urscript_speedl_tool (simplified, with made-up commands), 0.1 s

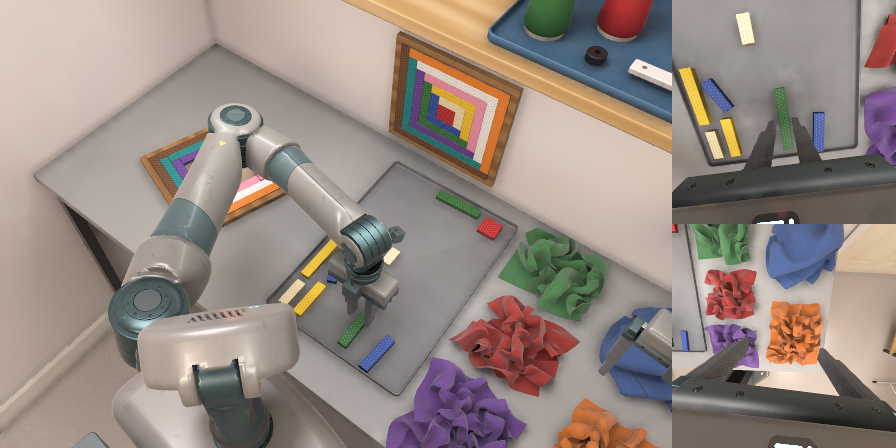R 452 891 328, 0 100 0, 72 0 -70, 128. L 41 1125 590, 0 100 0, 80 0 -61, 31. Camera 1172, -1 81 59, 100 1 0

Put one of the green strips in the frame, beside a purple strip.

right: speedl(in_tool([0.000, 0.000, 0.000, 0.00, 0.00, 0.00]), a=5)
right: rq_move(0)
left: speedl(in_tool([0.002, -0.002, 0.044, 0.00, 0.00, 0.00]), a=5)
left: rq_move(194)
